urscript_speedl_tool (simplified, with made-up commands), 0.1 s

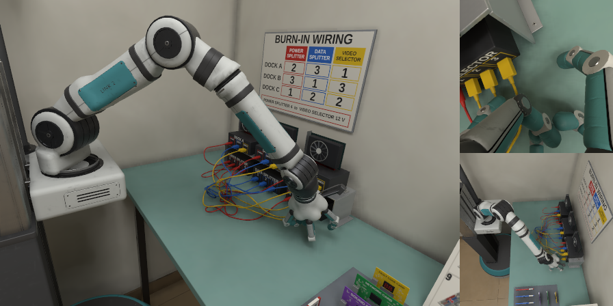R 278 475 673, 38 84 38, -63 54 -56, 39, tips 0 28 100, 50 -16 147, 16 22 108, -16 22 108, -50 -16 147. Base. Camera 1305, 2 36 93, 100 -6 0

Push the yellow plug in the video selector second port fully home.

speedl(in_tool([-0.002, -0.016, 0.032, 0.09, -0.10, -0.26]), a=5)
rq_move(193)
set_thumb([0.000, 0.000, 0.000])
set_index([0.000, 0.000, 0.000])
set_middle([0.000, 0.000, 0.000])
set_ring([0.000, 0.000, 0.000])
set_little([0.000, 0.000, 0.000])
set_base([0.000, 0.000, 0.00])
